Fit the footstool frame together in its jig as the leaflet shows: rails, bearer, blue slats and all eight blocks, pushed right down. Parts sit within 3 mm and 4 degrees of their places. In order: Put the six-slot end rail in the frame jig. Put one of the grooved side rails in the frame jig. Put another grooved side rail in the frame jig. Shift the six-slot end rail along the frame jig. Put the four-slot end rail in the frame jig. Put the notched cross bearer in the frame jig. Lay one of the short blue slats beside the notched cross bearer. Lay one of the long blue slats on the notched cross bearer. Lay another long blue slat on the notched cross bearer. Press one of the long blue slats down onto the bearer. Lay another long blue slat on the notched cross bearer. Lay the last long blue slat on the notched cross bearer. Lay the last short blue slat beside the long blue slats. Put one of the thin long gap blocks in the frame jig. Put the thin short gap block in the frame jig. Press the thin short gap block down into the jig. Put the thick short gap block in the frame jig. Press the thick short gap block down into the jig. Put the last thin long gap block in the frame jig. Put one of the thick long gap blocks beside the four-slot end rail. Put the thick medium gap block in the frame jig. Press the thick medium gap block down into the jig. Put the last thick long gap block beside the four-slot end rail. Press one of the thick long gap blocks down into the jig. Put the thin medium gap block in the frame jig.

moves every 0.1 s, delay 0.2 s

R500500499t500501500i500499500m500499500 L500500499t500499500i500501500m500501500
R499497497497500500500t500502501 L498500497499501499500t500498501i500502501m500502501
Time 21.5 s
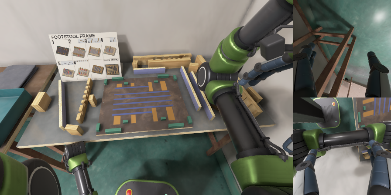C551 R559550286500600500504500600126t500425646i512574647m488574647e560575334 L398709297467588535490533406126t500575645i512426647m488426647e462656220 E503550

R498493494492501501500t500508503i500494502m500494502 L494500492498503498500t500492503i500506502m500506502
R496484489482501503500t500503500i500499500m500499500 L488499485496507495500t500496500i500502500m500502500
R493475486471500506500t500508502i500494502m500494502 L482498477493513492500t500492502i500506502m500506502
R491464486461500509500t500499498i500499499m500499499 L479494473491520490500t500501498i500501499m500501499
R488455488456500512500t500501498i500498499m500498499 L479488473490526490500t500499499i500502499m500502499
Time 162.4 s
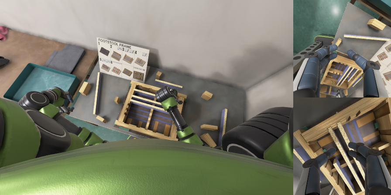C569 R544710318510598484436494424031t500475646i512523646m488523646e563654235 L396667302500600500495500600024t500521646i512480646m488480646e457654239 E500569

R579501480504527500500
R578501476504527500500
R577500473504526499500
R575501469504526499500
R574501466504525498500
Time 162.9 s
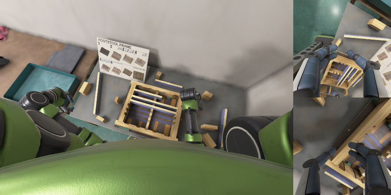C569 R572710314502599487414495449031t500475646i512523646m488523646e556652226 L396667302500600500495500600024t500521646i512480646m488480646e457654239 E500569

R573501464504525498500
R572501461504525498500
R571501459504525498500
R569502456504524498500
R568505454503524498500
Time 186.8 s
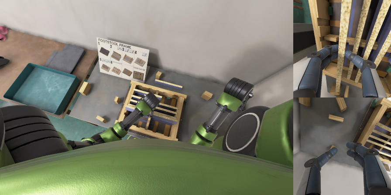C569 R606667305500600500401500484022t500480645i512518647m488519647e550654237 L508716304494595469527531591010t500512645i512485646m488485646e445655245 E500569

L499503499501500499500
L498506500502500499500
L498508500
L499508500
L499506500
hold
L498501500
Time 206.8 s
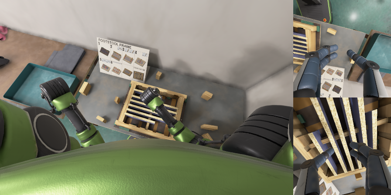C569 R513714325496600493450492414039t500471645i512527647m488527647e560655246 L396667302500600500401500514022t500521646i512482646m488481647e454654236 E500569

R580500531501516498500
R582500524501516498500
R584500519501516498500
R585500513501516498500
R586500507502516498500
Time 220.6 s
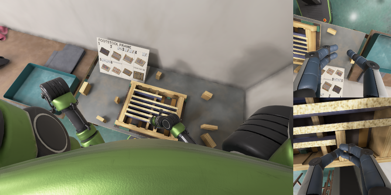C569 R518726285503600499596496473000t500495640i512502641m488502640e582645214 L396667302500600500401500514022t500521646i512482646m488481647e453654236 E500569

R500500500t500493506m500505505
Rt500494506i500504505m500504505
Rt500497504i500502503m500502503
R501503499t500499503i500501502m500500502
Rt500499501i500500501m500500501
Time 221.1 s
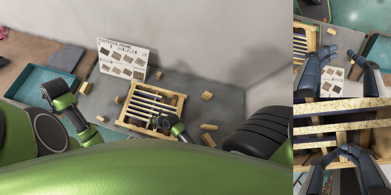C569 R518727286503600499596497473000t500495643i512503644m488504644e582645215 L396667302500600500401500514022t500521646i512482646m488481647e453654236 E500569

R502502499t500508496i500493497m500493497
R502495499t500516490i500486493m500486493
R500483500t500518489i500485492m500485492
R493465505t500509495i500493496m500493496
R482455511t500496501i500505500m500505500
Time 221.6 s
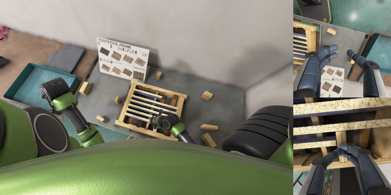C569 R518726285503600499596497473000t500498642i512502645m488502645e582645215 L396667302500600500401500514022t500521646i512482646m488481647e453654236 E500569

R465460523t500487503i500512502m500512502
R449472533500500501500t500489503i500510502m500510502
R438485541t500488503i500511502m500511502
R433493544t500493501
R432497545t500493500i500508500m500507500
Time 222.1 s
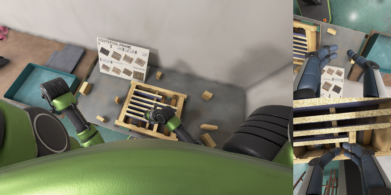C569 R507712293503600499596497473007t500487645i512511646m488511646e580648222 L396667302500600500401500514022t500521646i512482646m488481647e453654236 E500569

R432499545500500501500i500505500
R432499545t500494500i500506500m500506500
R432499544501500502500t500495500i500505500m500505500
R432500545t500494500i500506500m500506500
R433501544i500505500m500505500
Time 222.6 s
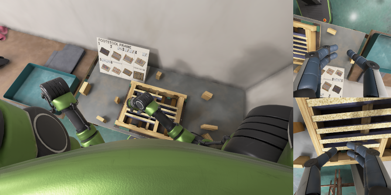C569 R480712310502600499596497473026t500478645i512521647m488521646e561655245 L396667302500600500401500514022t500521646i512482646m488481647e454654236 E500569

R433504544t500496500i500504500m500505500
R435508543m500503500
R441516538
R452521531501500502500i500501500
R469524520
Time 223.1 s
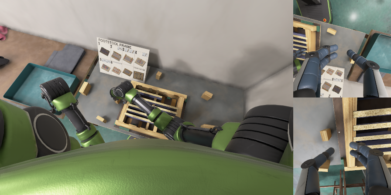C569 R455713326502600499596498473038t500472645i512527647m488527647e537651266 L396667302500600500401500514022t500521646i512482646m488481647e454654236 E500569

R484521511
R494514504
hold
hold
hold
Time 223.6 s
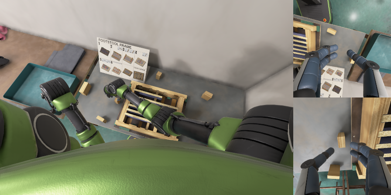C569 R442722334500600499596499473039t500471645i512527647m488527647e523644276 L397667302500600500401500514022t500521646i512482646m488481647e454654235 E500569

hold
R501504499500501500500
R501510499
R501520499501501500500
R501527500501501501500t500504500i500495500m500496500
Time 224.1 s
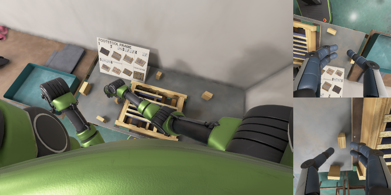C569 R442723334500600500596500472039t500471645i512527647m488527647e523643277 L396667302500600500401500514022t500521646i512482646m488481647e454654236 E500569

R502527499t500505500m500495500
R502522499t500505500i500495500m500495500
R501513499t500505500i500495500m500495500
Rt500505500i500495500m500495500
Rt500505500i500495500m500495500
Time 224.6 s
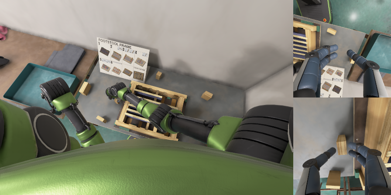C569 R442732335500600500596500471030t500476645i512523647m488523647e520641279 L396667302500600500401500514022t500521646i512482646m488481647e454654235 E500569

R501499499t500505500i500495500m500495500
Rt500501500i500499500m500499500
Rt500509496i500493497m500493497
Rt500518492i500486494m500487495
Rt500524488i500481492m500482492
Rm500482493
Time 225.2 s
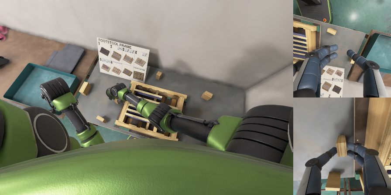C569 R442733335499600500596501471021t500481646i512518647m488518647e519641280 L396667302500600500401500514022t500521646i512482646m488481647e454654236 E500569

Rt500522490i500481492m500481493
hold
hold
R501493499
R501484499
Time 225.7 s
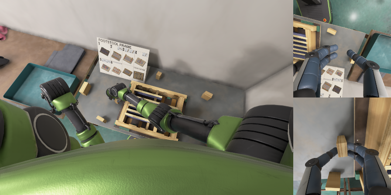C569 R442733335499600500596501471018t500483644i512518646m488518646e520641279 L396667302500600500401500514022t500521646i512482646m488481647e454654235 E500569

R501466499
R502450499
R504435500
R511430501500500499500
R530440506501500496500
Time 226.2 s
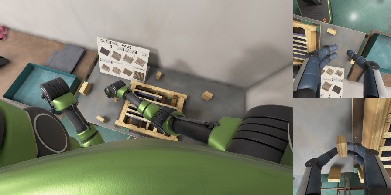C569 R442725335499600501596501471018t500483644i512518646m488518646e523643277 L397667302500600500401500514022t500521646i512482646m488481647e454654235 E500569

R550457512502500493500
R567476516502501491500
R576487518502501491500
R579494519502501491500
R580498519502500490500t500520491i500480492m500481492
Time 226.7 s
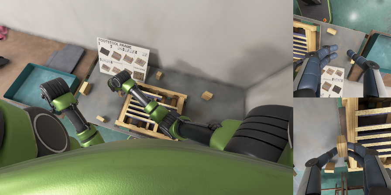C569 R457703339505600503596496471018t500483644i512518646m488518646e532648272 L396667302500600500401500514022t500521646i512482646m488481647e454654236 E500569

R579501519502500490500
R579504518502500490500
R576509518502500490500
R569515516502500491500
R551520512502500493500
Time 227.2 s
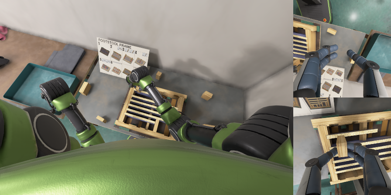C569 R488703347517598506594485470018t500483644i512518646m488518646e543652268 L396667302500600500401500514022t500521646i512482646m488481647e454654236 E500569

R531521506
R514516502
hold
hold
hold
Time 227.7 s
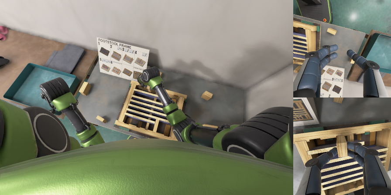C569 R504710351524597507593479470018t500483644i512518646m488518646e548653266 L396667302500600500401500514022t500521646i512482646m488481647e453654236 E500569

hold
R500503499500501499500
R500507499499501498500
R499509499
R499509499
hold
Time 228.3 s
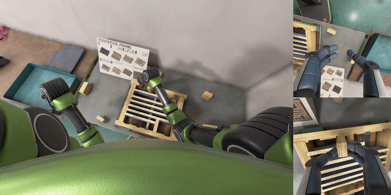C569 R504712351525596507593478469018t500483644i512518646m488518646e548653266 L396667302500600500401500514022t500521646i512482646m488481647e454654236 E500569

R500503498
R500501496
R500500496499500501500
R502501501493500503500
R503501507487500504500
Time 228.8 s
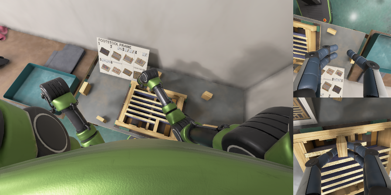C569 R504714351526596506592477469018t500483644i512518646m488518646e547652266 L396667302500600500401500514022t500521646i512482646m488481647e454654235 E500569

R503501509487500504500
R501500506
R499501503
R499501501499500502500
R502501500501500506500
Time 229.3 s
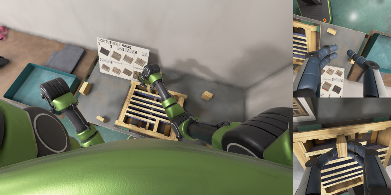C569 R504714353523597496593477472018t500483644i512518646m488518646e545651273 L396667302500600500401500514022t500521646i512482646m488481647e454654236 E500569

R507501498503500510500
R511501497505500514500
R512502496505500515500
R510502496504500511500
hold
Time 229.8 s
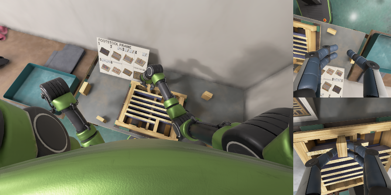C569 R505715353514599496595485472018t500483644i512517646m488518646e548651271 L396667302500600500401500514022t500521646i512482646m488481647e454654235 E500569

hold
hold
hold
hold
hold
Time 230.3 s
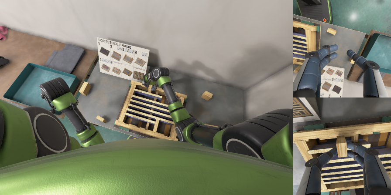C569 R507716353505600499596495472018t500483644i512517646m488518646e551653267 L396667302500600500401500514022t500521646i512482646m488481647e454654236 E500569

hold
R501500498
hold
hold
R501507499499500500500
R502515499
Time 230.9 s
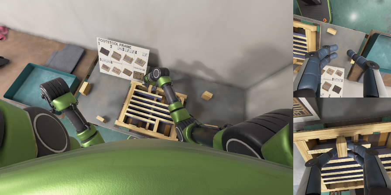C569 R507716352505600499596495472018t500483644i512517646m488518646e551653267 L396667302500600500401500514022t500521646i512482646m488481647e454654236 E500569

R502522499
R502524499
R501524498
R501523498
R501517497
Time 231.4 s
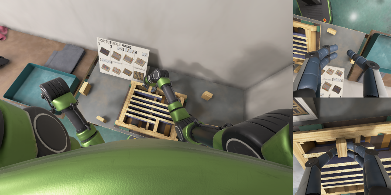C569 R507722352504600498596495472018t500482644i512517646m488518646e550652268 L396667302500600500401500514022t500521646i512482646m488481647e454654236 E500569

R501510498500500501500t500515494i500485494m500485494
Rt500505498i500495498m500495498
Rt500499500i500501500m500501500
Rt500498500i500502500m500502500
Rt500498500i500503500m500504500
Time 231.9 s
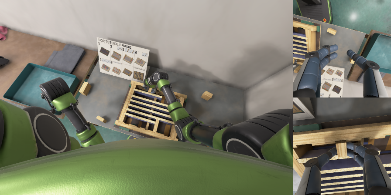C569 R507728352504600498596496472020t500481644i512517646m488518646e550652269 L396667302500600500401500514022t500521646i512482646m488481647e454654235 E500569

Rm500503500
R501498498
R501489498m500503501
R503480498m500503501
R512481498
R521489497i500502500
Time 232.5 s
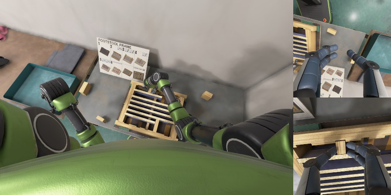C569 R507727352504600498596496472025t500479644i512521646m488520646e550652268 L396667302500600500401500514022t500521646i512482646m488481647e454654235 E500569

R520502497t500498500
R513511498t500498501
R506514499t500498501
R502511499
R500506499
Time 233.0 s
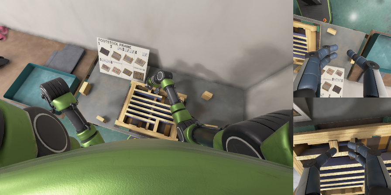C569 R513724351504600498596496472028t500477645i512522646m488522646e552653266 L396667302500600500401500514022t500521646i512482646m488481647e454654236 E500569

hold
Rt500498501
hold
Rt500497501
hold
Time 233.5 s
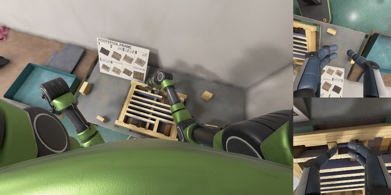C569 R513726352503600498596497472027t500478645i512522646m488522646e552653267 L396667302500600500401500514022t500521646i512482646m488481647e454654236 E500569

R501499498t500492501i500504500m500504500
R502490498t500491502
R503475503500501499500t500488502i500506500m500506500
R505457512502502499500t500493501
R510453528505505499500t500496499i500506500m500506500
R517463548509508498500t500499499i500504500
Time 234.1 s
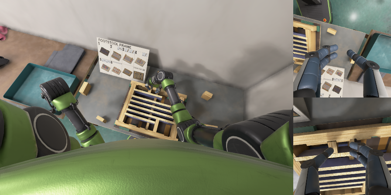C569 R513724352503600498596496472040t500470646i512526646m488526646e552653266 L396667302500600500401500514022t500521646i512482646m488481647e453654236 E500569

R522479565512511497500t500499499i500504500m500504500
R525492575514513496500t500499500m500503500
R526505576514513496500
R524517572513512496500
R520525557511510497500
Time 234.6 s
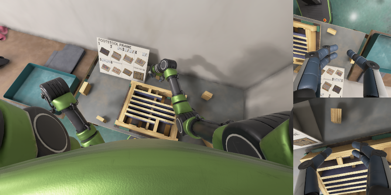C569 R520711374507599511591498459050t500466645i512533646m488533646e551651275 L396667302500600500401500514022t500521646i512482646m488481647e454654236 E500569

R513527537508507498500
R508523518
hold
hold
hold
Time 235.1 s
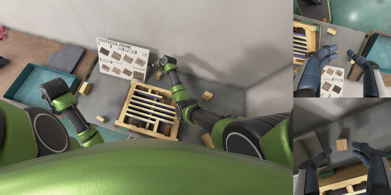C569 R526720392512597520586500449051t500465646i512533646m488533646e550645289 L396667301500600500401500514022t500521646i512482646m488481647e454654235 E500569

R500501499
hold
hold
R500504500
R500511500501500499500
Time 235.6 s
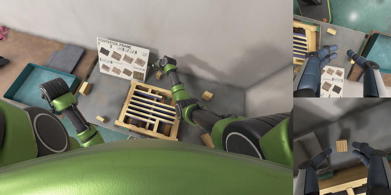C569 R526722393512597521586501449051t500465646i512533646m488533646e550645290 L396667302500600500401500514022t500521646i512482646m488481647e454654235 E500569

R500522500
R500530499t500504500i500496500m500496500
R500530499t500505500i500495500m500495500
R500523499t500505500
R500514499t500505500i500495500m500495500
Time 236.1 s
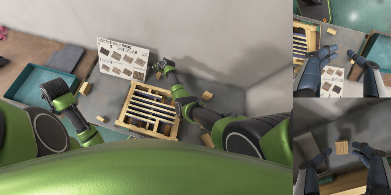C569 R526727393513597522586500449050t500466646i512532646m488533646e549643292 L396667302500600500401500514022t500521646i512482646m488481647e454654235 E500569

Rt500505500i500495500m500495500
Rt500505500i500495500m500495500
Rt500505500i500495500m500496500
Rt500501500i500500501m500495500
Rt500505498i500497499m500497499
Rt500515495i500489497m500490497
